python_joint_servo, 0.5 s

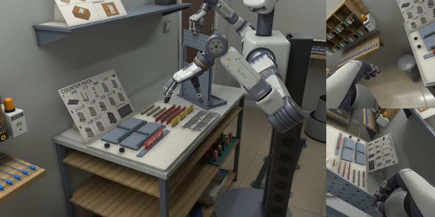R joints 129 89 -88 112 116 -88 -10, 395 -373 446, 5 2 -100, 75 66 5, 0, tips 14 41 124, 23 52 125, 6 53 124, -10 43 56, -21 39 53. L joints -35 74 79 111 87 -97 5, 363 532 383, 0 0 -100, -100 0 0, 96, tips 15 12 123, 21 -106 124, 4 -106 125, -13 -107 122, -28 -104 102. Torso joints 720. Base. Camera 252 1544 791, 17 -90 -40, -98 -17 -2
right.servo_j([2.258, 1.554, -1.539, 1.960, 2.018, -1.535, -0.174])
right.gripper.move(0.000)
right.move_thumb(0.014, 0.041, 0.124)
right.move_index(0.023, 0.052, 0.125)
right.move_middle(0.006, 0.053, 0.124)
right.move_ring(-0.010, 0.043, 0.056)
right.move_little(-0.021, 0.039, 0.053)
left.servo_j([-0.610, 1.283, 1.373, 1.944, 1.527, -1.700, 0.091])
left.gripper.move(0.096)
left.move_thumb(0.015, 0.012, 0.123)
left.move_index(0.021, -0.106, 0.124)
left.move_middle(0.004, -0.106, 0.125)
left.move_ring(-0.013, -0.107, 0.122)
left.move_little(-0.028, -0.104, 0.102)
torso.move(0.720)
base.move(0.000, 0.000, 0.000)

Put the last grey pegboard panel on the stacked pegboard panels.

right.servo_j([2.240, 1.574, -1.547, 1.982, 2.008, -1.512, -0.183])
right.move_thumb(0.019, 0.066, 0.112)
right.move_index(0.020, 0.038, 0.119)
right.move_middle(0.005, 0.042, 0.118)
right.move_ring(-0.011, 0.043, 0.055)
right.move_little(-0.020, 0.039, 0.054)
